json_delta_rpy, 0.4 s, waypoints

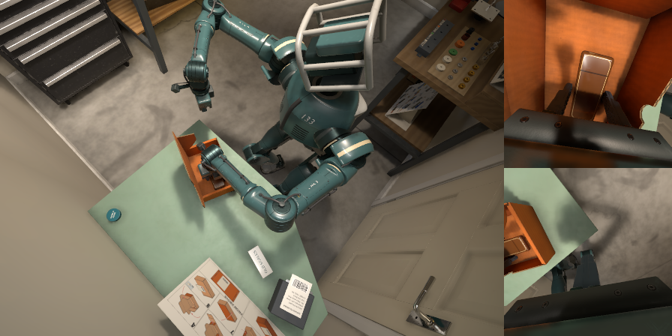R 390 -222 131, 0 -1 -100, -9 -100 1, 0. L 449 21 18, 1 -1 -100, -100 4 -1, 58. Base. Camera 517 336 981, -22 -27 -94, -90 43 8

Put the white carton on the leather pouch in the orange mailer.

{"left": {"position": {"x": 0.0, "y": 0.0, "z": 20.9}, "grip": 0.55}, "base": {"forward": 0.0, "left": 0.1, "turn_left": 0.0}}
